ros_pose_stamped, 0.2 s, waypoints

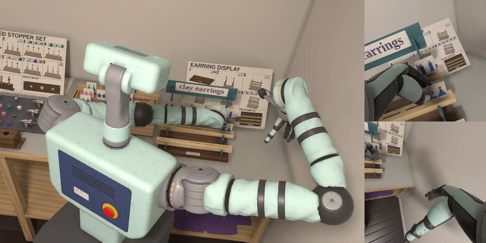R 358 -352 422, -23 13 -96, 84 -48 -26, 81, tips 13 -10 103, 18 89 104, 3 90 105. L 638 -109 152, 35 -28 -89, -80 -59 -13, 13, tips 13 -27 104, 18 -52 105, 3 -52 105. Base. Camera -461 -389 1089, 69 30 -65, 49 -87 11
right_pose: {position: {x: 0.3576, y: -0.3516, z: 0.4221}, orientation: {x: -0.857, y: -0.498, z: 0.066, w: 0.117}}
right_gripper: {position: 0.0806}
right_thumb: {thumb_x: 0.0126, thumb_y: -0.0104, thumb_z: 0.1033}
right_index: {index_x: 0.0178, index_y: 0.0890, index_z: 0.1043}
right_middle: {middle_x: 0.0034, middle_y: 0.0896, middle_z: 0.1053}
left_pose: {position: {x: 0.6378, y: -0.1086, z: 0.1522}, orientation: {x: 0.862, y: -0.451, z: 0.227, w: 0.045}}
left_gripper: {position: 0.0129}
left_thumb: {thumb_x: 0.0125, thumb_y: -0.0267, thumb_z: 0.1040}
left_index: {index_x: 0.0178, index_y: -0.0520, index_z: 0.1048}
left_middle: {middle_x: 0.0034, middle_y: -0.0524, middle_z: 0.1054}
base: {forward: 0.0000, left: 0.0000, turn_left: 0.000}

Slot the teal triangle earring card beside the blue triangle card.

right_pose: {position: {x: 0.3575, y: -0.3515, z: 0.4221}, orientation: {x: -0.857, y: -0.498, z: 0.066, w: 0.116}}
left_pose: {position: {x: 0.6384, y: -0.1091, z: 0.1602}, orientation: {x: 0.855, y: -0.465, z: 0.222, w: 0.054}}
left_gripper: {position: 0.0132}
left_thumb: {thumb_x: 0.0126, thumb_y: -0.0263, thumb_z: 0.1041}
left_index: {index_x: 0.0178, index_y: -0.0521, index_z: 0.1048}
left_middle: {middle_x: 0.0034, middle_y: -0.0516, middle_z: 0.1054}
base: {forward: 0.0002, left: -0.0002, turn_left: 0.000}
